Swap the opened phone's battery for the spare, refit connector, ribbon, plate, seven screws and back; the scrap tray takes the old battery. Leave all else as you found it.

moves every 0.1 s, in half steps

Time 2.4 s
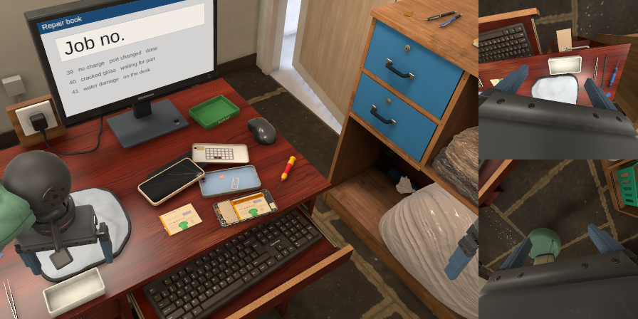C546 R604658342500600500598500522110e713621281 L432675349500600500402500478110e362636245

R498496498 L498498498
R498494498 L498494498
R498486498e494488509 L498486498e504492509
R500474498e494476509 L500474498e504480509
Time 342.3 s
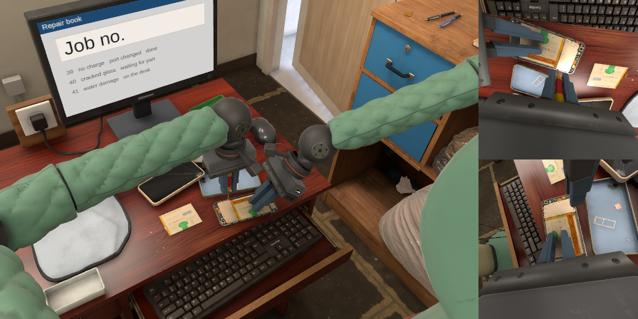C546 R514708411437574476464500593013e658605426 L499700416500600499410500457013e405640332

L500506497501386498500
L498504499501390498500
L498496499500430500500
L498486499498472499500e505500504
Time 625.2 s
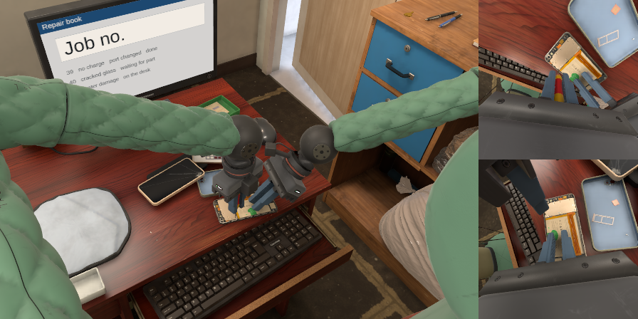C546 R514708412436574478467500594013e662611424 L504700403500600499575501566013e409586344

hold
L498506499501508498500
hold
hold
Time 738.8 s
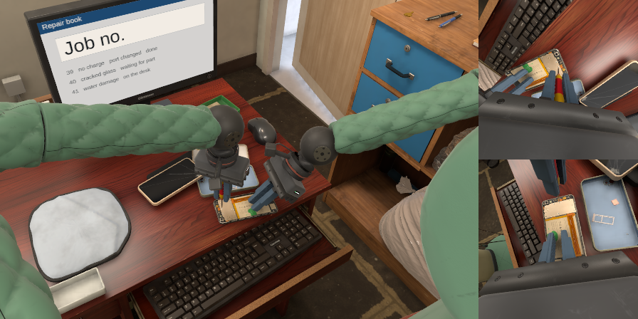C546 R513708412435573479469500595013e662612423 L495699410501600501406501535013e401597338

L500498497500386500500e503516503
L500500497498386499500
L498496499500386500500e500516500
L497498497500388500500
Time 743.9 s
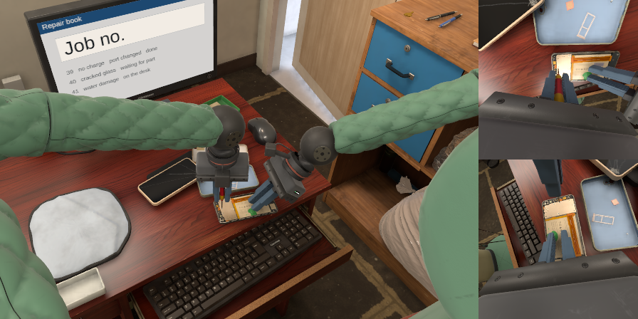C546 R513708412435573479469500595013e663612423 L495699409500600499599500512013e404592340

L500494497500388500500e499512502
Re483502507 L500496497500386500500
L500498500500390500500e500516503
L501502498500386500500e501518498
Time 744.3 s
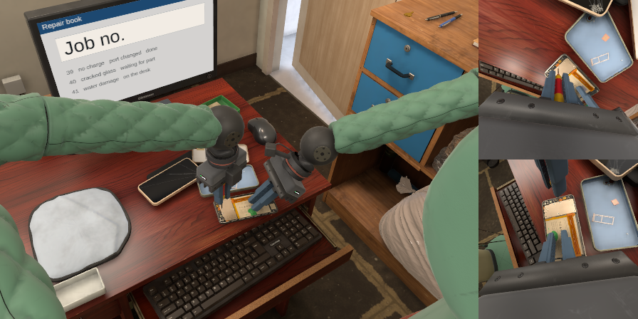C546 R513708412436573479469500595013e662612423 L495699409501600499558500581013e403594339

L500494500500386500500e502508501
L501500496500388500500
L500496497500390500500e500514500
L498498499500388500500
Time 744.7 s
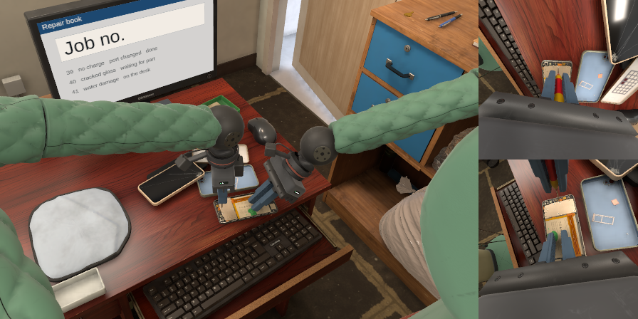C546 R513708412435573479469500595013e662612423 L495699409501600500480500598013e402595339

L498498499500386500500e503518503
L498498499501388498500e500514500
L498496499501388498500
L498496499498388499500e502516501
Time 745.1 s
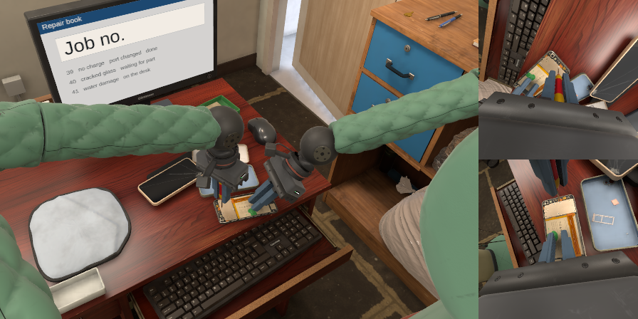C546 R513708412435573479469500595013e662612423 L495699410501600501415500552013e401597338

L498498499498388499500
L498498499500388500500
L500500497500388500500e503520503
L500498497500390500500
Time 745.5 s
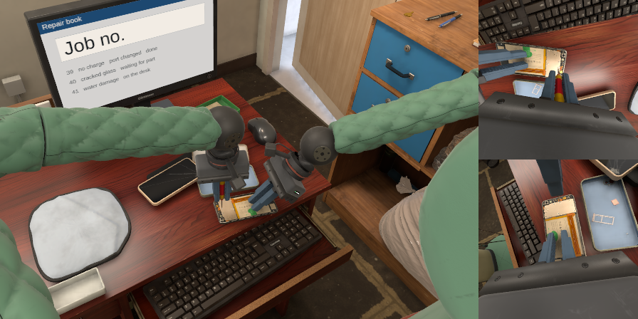C546 R513708412435573479469500595013e662612423 L495699410500600501404501473013e401599337

L500496497500390500500e503518503
L498498496498388499500
L497498497498386499500e501524498
L497498497500390500500
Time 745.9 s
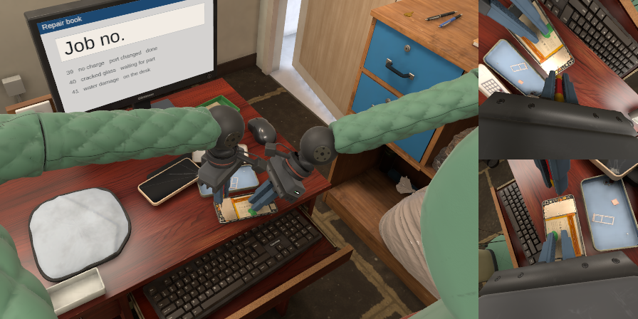C546 R513708412436573479469500595013e662612423 L495699410500600500454500411013e400603337

L501498498502430501500
L501502496
L501500498500496500500
hold
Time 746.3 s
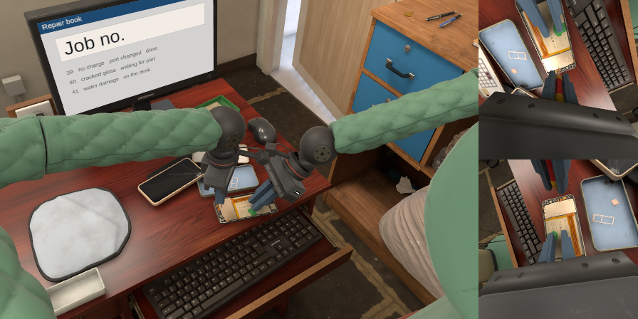C546 R513708412435573479469500595013e662611423 L495700410499600500474500403013e400605336

L500500497
L500500497502500501500
Le506498508
hold
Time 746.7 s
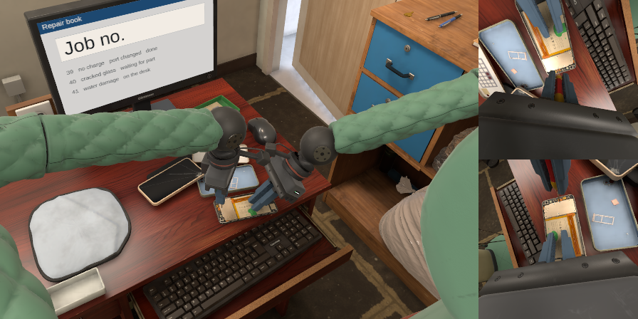C546 R513708412435573479469500595013e662612423 L495700410499600501474500403013e400604337

hold
hold
hold
L498500499500500500500
L498500499500504500500
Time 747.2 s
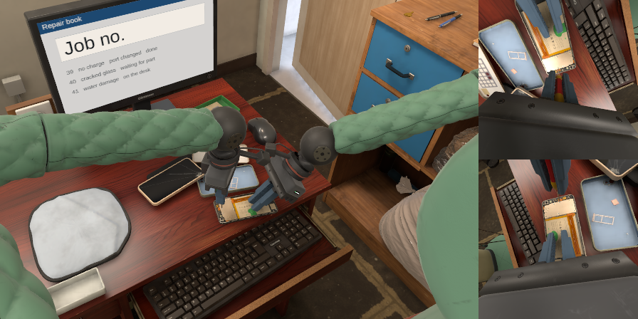C546 R513708412435573479469500595013e663613423 L495700410499600501474500403013e400604337

L498502499500540500500
L498504499500584500500e508500507
L498504499500608500500
L500506497500614500500e508492509
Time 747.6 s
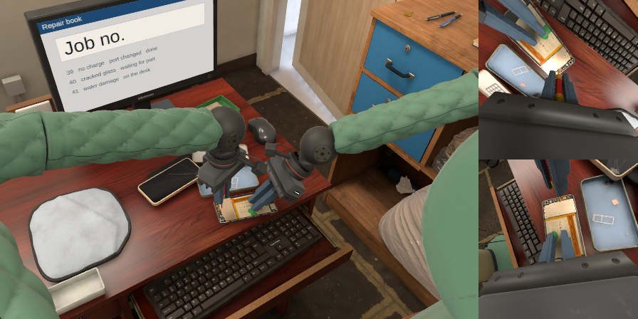C546 R513708412435573479469500595013e662612423 L495700410499600501432500427013e401602337

L500504497500616500500
L500504497502616501500e508494507
L498504499500614500500
L498506499500614500500e508494509
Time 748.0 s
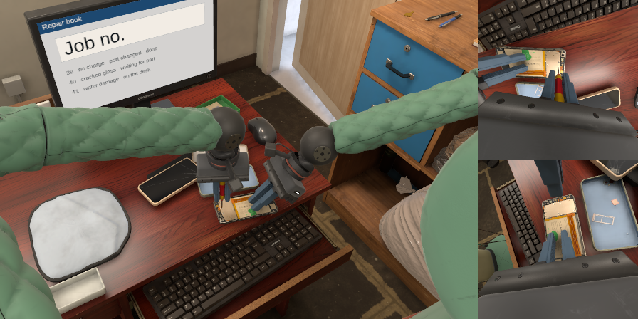C546 R513708412436573479469500595013e662612423 L495700410500600502400500490013e401599338

L500504497500614500500
L500504497502614501500e509496508
L498504496502612501500
L497504497502612501500e508498509
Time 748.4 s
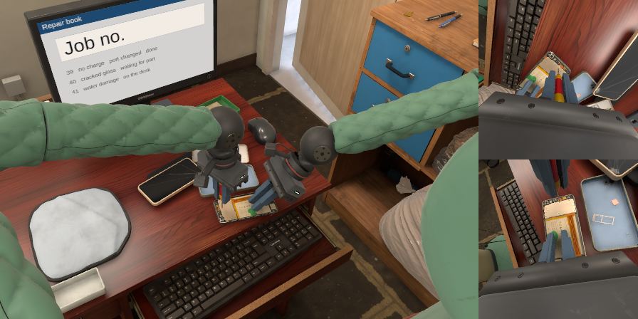C546 R513708412435573479469500595013e662612423 L495700410501600501432500573013e402596338

L497504497502614501500
L498504499502612501500e512502510
L498504499502612501500
L498504499502612501500e509500511
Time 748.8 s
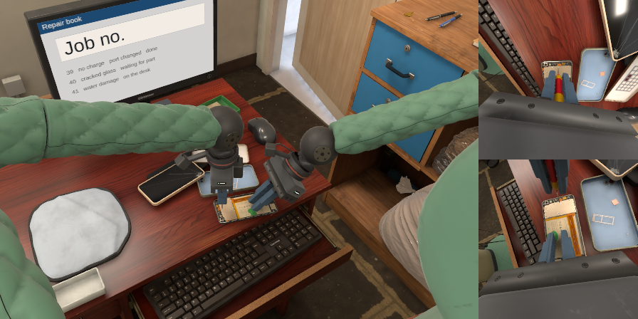C546 R513708412435573479469500595013e663613423 L495700409502600500498500600013e402595339

L497504497502614501500
L498504499502616501500e511500509
L500504497502612501500e511502509
L500504497500610500500e511502509
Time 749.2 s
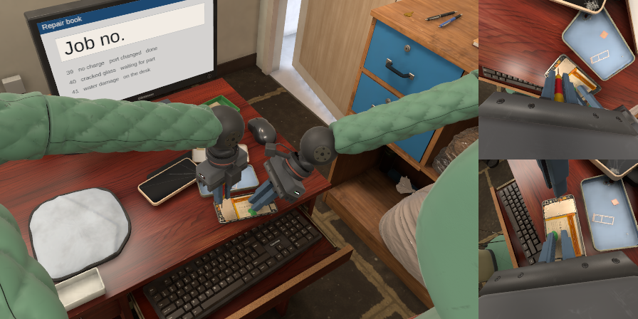C546 R513708412435573479469500595013e663613423 L495700409501600499572500569013e403593340

Re486500507 L498504499500614500500
L497504497501612498500
L497504497501610498500
L498504496501576498500e508508507
